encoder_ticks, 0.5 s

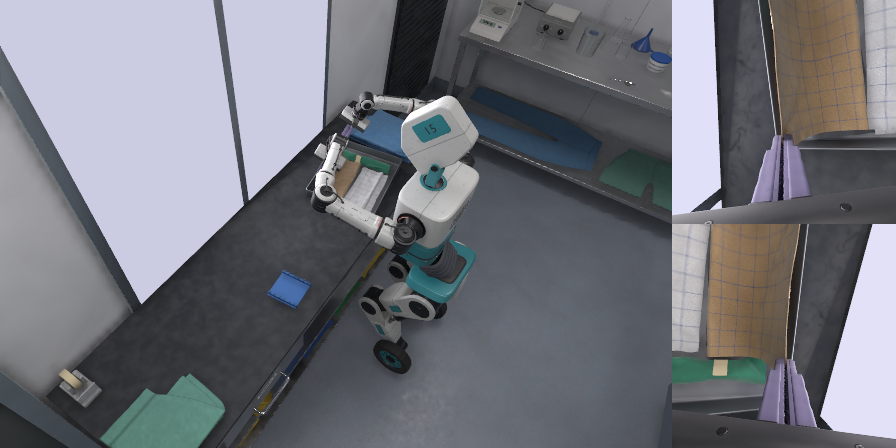R joints 97 42 -88 80 89 -78 -62, 618 -221 147, 32 15 -94, 93 16 34, 2. L joints 101 14 -93 83 82 -83 -8, 569 23 139, 35 -1 -94, -91 -22 -34, 2. Torso joints 252. Base. Camera -290 1231 1639, 33 -53 -78, -81 -58 6
3153,2521,1049,2962,3063,1163,1348,2,3197,2212,986,2994,2976,1109,1961,2,252,0,0,2048

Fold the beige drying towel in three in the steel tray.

3145,2513,1047,2950,3057,1173,1344,1,3189,2210,983,2985,2968,1118,1955,0,252,0,0,2048
